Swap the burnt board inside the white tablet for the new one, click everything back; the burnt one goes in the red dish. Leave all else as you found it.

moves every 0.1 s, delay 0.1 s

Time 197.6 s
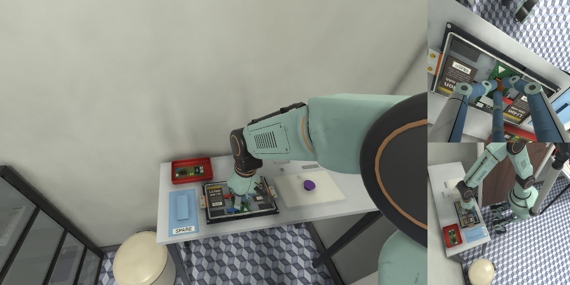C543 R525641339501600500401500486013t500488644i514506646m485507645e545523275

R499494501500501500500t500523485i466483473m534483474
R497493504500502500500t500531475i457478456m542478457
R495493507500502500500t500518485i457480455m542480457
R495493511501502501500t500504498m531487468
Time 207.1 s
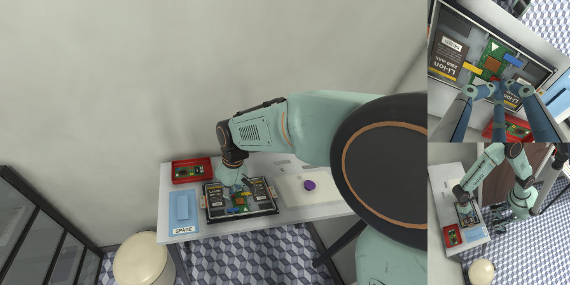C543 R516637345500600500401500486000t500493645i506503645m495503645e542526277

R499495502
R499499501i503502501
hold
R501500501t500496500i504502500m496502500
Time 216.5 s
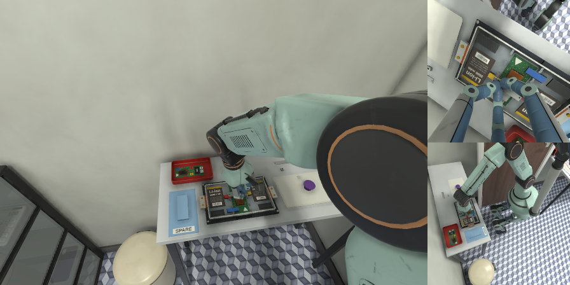C543 R527639346526597504404526487002t500495646i511504647m490504647e540527279

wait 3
R500501499
hold
R500501499500501500500
hold
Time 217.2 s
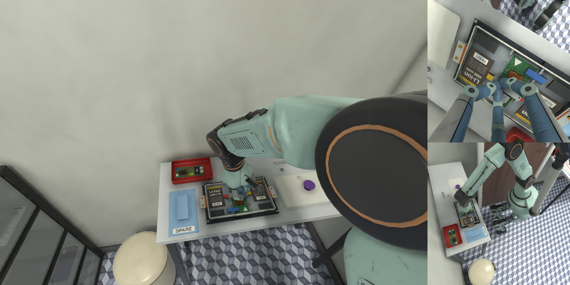C543 R527639346525597504404526487002t500495646i511504647m490504647e540528279

R500501499
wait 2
R500503499
R500505499
R501507499
R501509499
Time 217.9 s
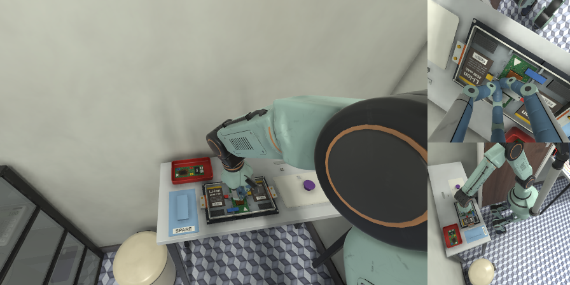C543 R527640346525597504404526487002t500495646i511503647m489503647e539528280

R501510499
R501512499
R502513499
R502515499t500504498i492500497m509500497
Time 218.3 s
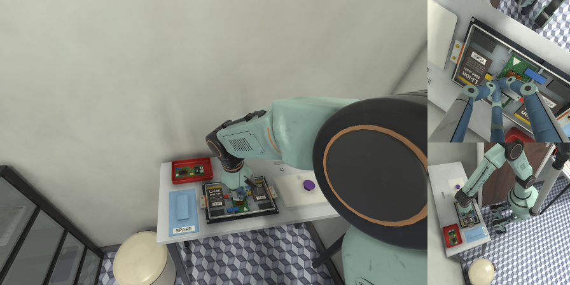C543 R526640346525597505404525488002t500494646i511501646m489501646e539528280

Rt500506497i489499496m511498496
hold
R503515499m511499496
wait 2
R503512499
R503510499
R503507499
R503504499
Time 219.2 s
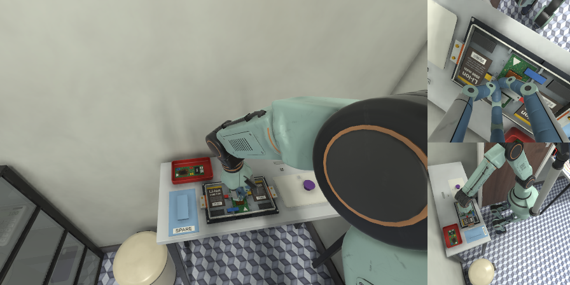C543 R526640346525597505404526487002t500494646i511501646m489501646e539528280

R502502499
R502500499
hold
hold
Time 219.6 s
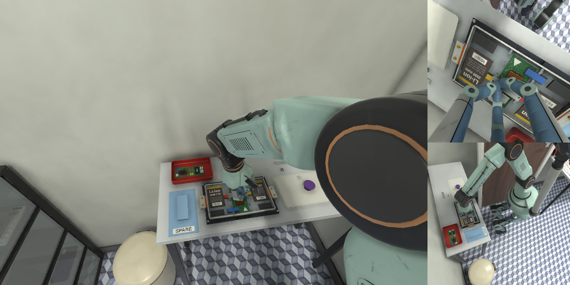C543 R527640346525597504404526487001t500496645i510503647m489503647e540527279

hold
Rt500503498i491497495m510497495
Rt500497499i496500497m505500497
Rt500491501i501503499m500503499
Rt500490501i503504500m498504500
R500500499i504505501m498504501
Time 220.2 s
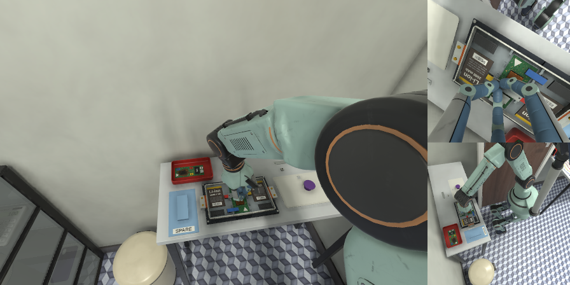C543 R527640345525597504404526487006t500490646i511504646m488504646e540528279

Rm498505501
R500494501
R502484501i503503501m498505500
R513480506i501501500m499502500
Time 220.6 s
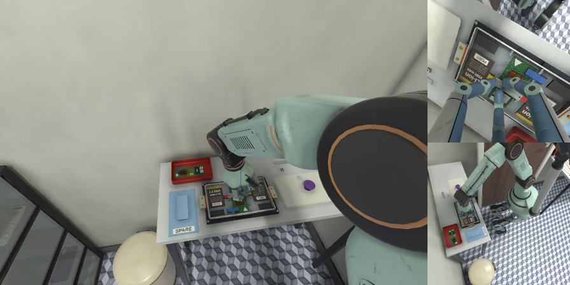C543 R527638345525597504404526488015t500485646i514508647m486509647e540527279

R528484514i500499500m500499500
R540491519499500500500
R544496521499500501500i499499500
R543499521
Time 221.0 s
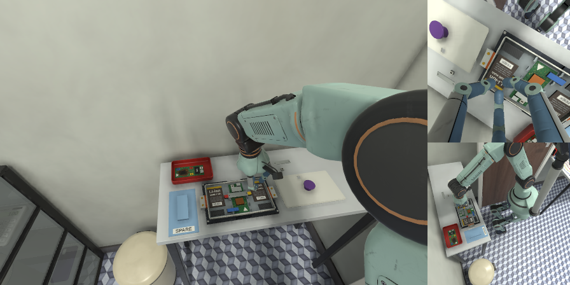C543 R540632352525597503404525487015t500485646i514508647m486508647e544526278

R545500521500500501500
R544499521500499502500
R545499521
R545500521500500501500
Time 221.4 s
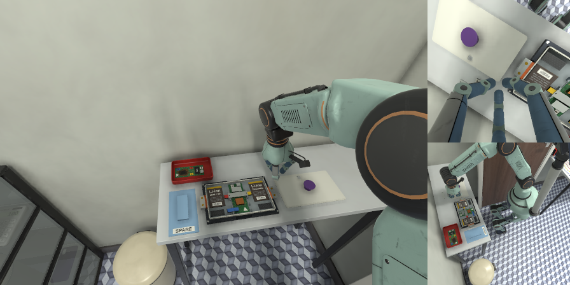C543 R560631361522598503403522486015t500485646i513508647m486508647e551528282

R543499521500500502500
R544499522
R544499521500500501500
R544500521501500502500
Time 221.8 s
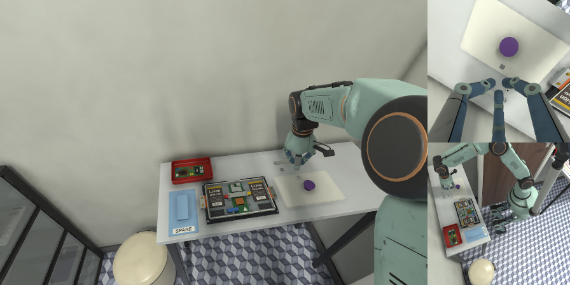C543 R580631370520598502403520486015t500485646i513508647m486508647e558534289

R544500521
R540499519500500501500
R532499515
R520500510
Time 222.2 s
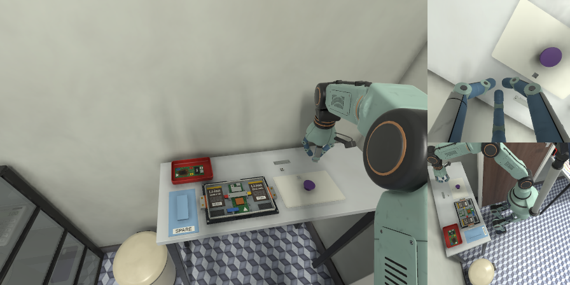C543 R598631378517599502402517486015t500485646i513508647m486508647e567543296

R508500504
R502500501
hold
hold
R488500502t500496501i504502500m497502500
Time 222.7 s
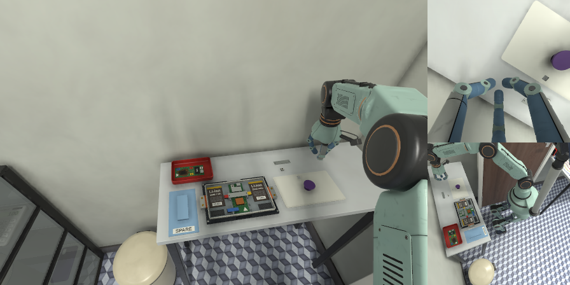C543 R602631380517598502402517486015t500485646i513508647m486508647e570546298

R475500503
R463500504i503502500
R455500505
R451500506
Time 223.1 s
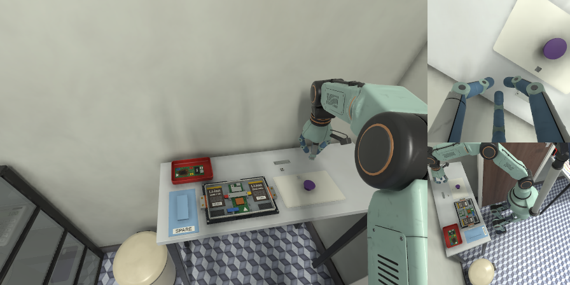C543 R593631382517598502403518486022t500481647i517509647m484510647e566545298

R452500506
R459500505
R470500503
R484500502
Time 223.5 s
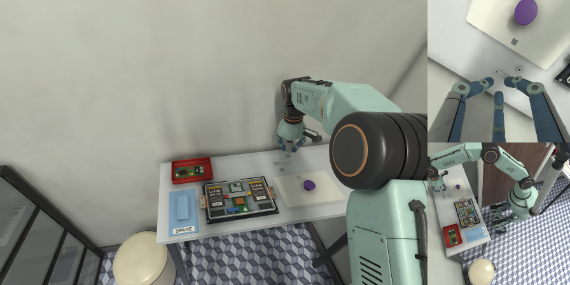C543 R572631384518598502403518486022t500481647i517510647m483510647e557546299

hold
hold
hold
R507508499500499500500
